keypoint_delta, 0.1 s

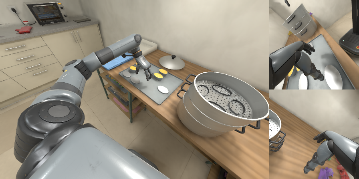R 558 191 10, 1 100 1, 82 -1 58, 96, tips 17 -13 122, 29 106 123, 6 107 125, -18 107 121. L 61 424 510, 2 100 0, -78 2 62, 89, tips 17 6 124, 28 -100 125, 6 -99 125, -13 -40 67. Base. Camera 504, 0 75 66, 100 0 0

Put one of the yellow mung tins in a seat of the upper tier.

R505503505500500499500501499t500500500 L506504505494500501501500495t500500500i500499500m500500500r500500500 B538499458
